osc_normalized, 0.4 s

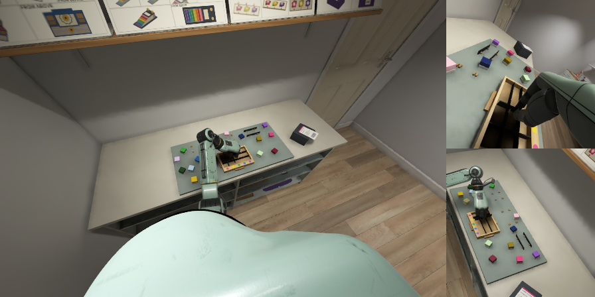R 544 -331 66, -4 -10 -99, -31 -95 11, 0, tips 19 46 149, 22 62 150, 8 54 76, -14 52 67. Base. Camera 96 -35 826, 54 -28 -79, -46 -89 0

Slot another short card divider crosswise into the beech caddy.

[-0.012, -0.008, -0.032, 0.013, -0.006, 0.013, 1.00, 0.000, 0.000, 0.000, 0.000, 0.000, 0.000, 0.000, 0.000, 0.000, 0.000, 0.000, 0.000, 0.000, 0.000, 0.000]
